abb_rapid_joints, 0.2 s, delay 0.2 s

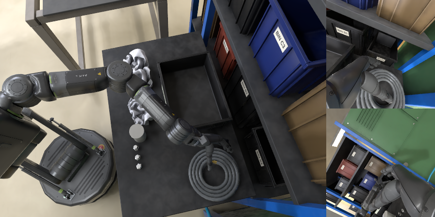R joints 43 48 -26 128 -98 25 -95, 447 -64 373, -10 98 15, 99 10 3, 96, tips 15 -12 123, 21 106 124, 4 106 125, -13 107 122, -28 104 102. L joints 79 51 -73 66 41 -47 125, 738 433 123, 69 -37 -62, -31 -93 21, 96, tips 15 12 123, 21 -106 124, 4 -106 125, -13 -107 122, -28 -104 102. Torso joints 200. Camera 645 242 968, -23 27 -93, 84 55 -5
T_ROB_R: MoveAbsJ [43.0,48.3,-25.5,127.7,-97.9,24.6,-95.4], vmax, fine, tool0;
T_ROB_R: g_MoveTo 96.0;
T_ROB_R: Set_thumb [14.9,-12.0,123.1];
T_ROB_R: Set_index [21.1,105.6,124.2];
T_ROB_R: Set_middle [3.9,106.3,125.3];
T_ROB_R: Set_ring [-12.6,106.7,121.6];
T_ROB_R: Set_little [-28.1,104.3,102.2];
T_ROB_L: MoveAbsJ [78.7,50.6,-73.0,66.4,41.4,-46.8,124.6], vmax, fine, tool0;
T_ROB_L: g_MoveTo 96.0;
T_ROB_L: Set_thumb [15.0,12.0,123.1];
T_ROB_L: Set_index [21.1,-105.6,124.2];
T_ROB_L: Set_middle [4.0,-106.2,125.3];
T_ROB_L: Set_ring [-12.6,-106.9,121.5];
T_ROB_L: Set_little [-28.1,-104.4,102.2];
Set_torso [200.4];

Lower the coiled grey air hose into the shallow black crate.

T_ROB_R: MoveAbsJ [43.1,48.4,-25.5,127.7,-98.0,24.7,-95.3], vmax, fine, tool0;
T_ROB_L: MoveAbsJ [84.8,47.7,-85.7,60.5,38.4,-43.3,122.6], vmax, fine, tool0;
